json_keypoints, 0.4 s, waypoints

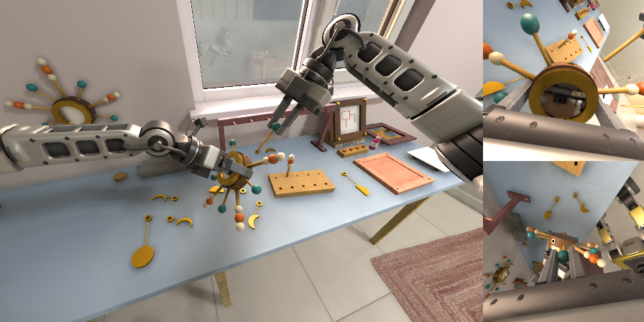R 502 -46 297, -18 50 -84, -68 -69 -26, 20. L 456 56 181, 29 -71 -65, -59 -66 46, 104. Base. Camera 126 8 486, 77 7 -63, 9 -100 0
{"right": {"points": [523.5, -107.0, 398.7, 515.1, -32.9, 302.6, 488.3, -60.0, 292.2]}, "left": {"points": [421.0, 141.2, 258.5, 418.9, 15.2, 209.6, 492.3, 97.5, 152.4]}, "base": [0.0, 0.0, 0.000]}

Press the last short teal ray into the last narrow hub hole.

{"right": {"points": [520.6, -104.8, 396.3, 505.8, -33.6, 300.3, 492.1, -47.0, 294.6]}, "left": {"points": [420.7, 141.3, 259.5, 421.6, 18.6, 208.4, 489.1, 94.2, 155.7]}, "base": [0.1, 0.0, 0.000]}
